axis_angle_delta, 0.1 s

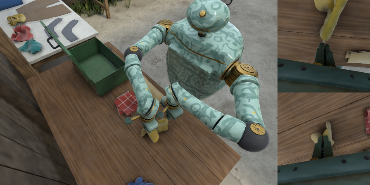R 522 97 136, 1 0 -100, -14 -99 0, 3. L 389 122 132, 0 1 -100, -13 -99 -1, 2. Base. Camera 737 328 863, -36 -47 -81, -78 62 -2

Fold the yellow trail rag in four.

right position: 0.4 1.3 1.6; rotation: 0.00 0.03 1.00 4.0; gripper: 0.0
left position: 0.3 0.3 1.8; rotation: 0.00 0.00 1.00 4.3; gripper: 0.0
base: 0.0 0.0 0.0
